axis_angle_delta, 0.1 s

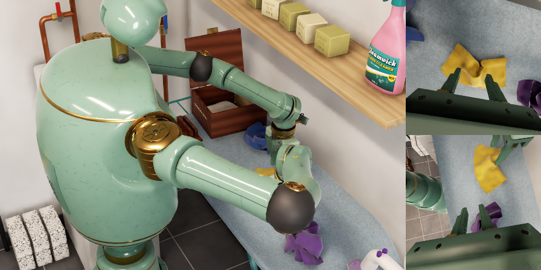R 373 -208 1008, 13 43 -89, 99 3 15, 26. L 484 -34 942, 0 -1 -100, 3 -100 1, 55. Base. Camera -268 -1173 2016, 33 75 -58, 91 -41 -1

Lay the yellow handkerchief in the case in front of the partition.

left position: -1.7 -1.2 -0.6; rotation: -0.11 0.88 -0.47 0.1
